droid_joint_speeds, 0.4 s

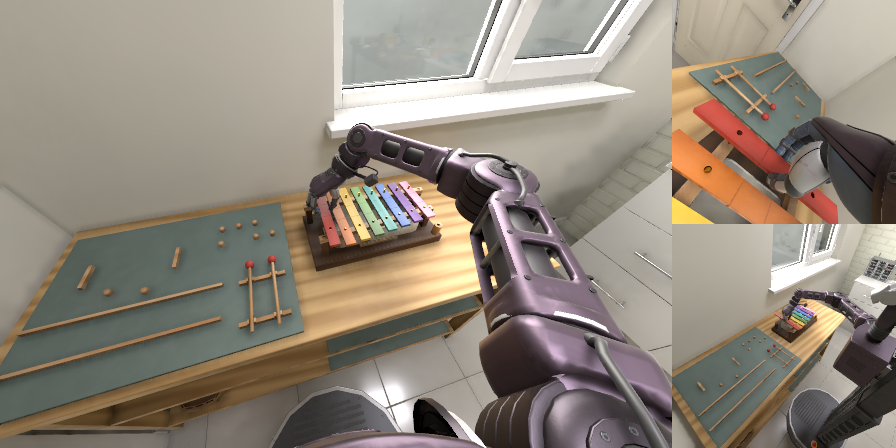R joints 87 35 -90 73 119 -66 -63, 557 -86 138, 5 1 -100, -4 100 1, 21, tips 13 22 104, 20 56 105, 6 56 105, -8 36 47, -18 36 42. Torso joints 607. Base. Head -13 47. Camera 129 -20 548, 66 -15 -74, -22 -97 0

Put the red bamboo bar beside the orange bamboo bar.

[-0.04, 0.01, 0.00, 0.03, -0.03, 0.05, -0.01, 0.92, 0.000, 0.000, 0.000, 0.000, 0.000, 0.000, 0.000, 0.000, 0.000, 0.000, 0.000, 0.000, 0.000, 0.000, 0.000, -0.003, 0.000, 0.000, 0.000, 0.00, 0.00]
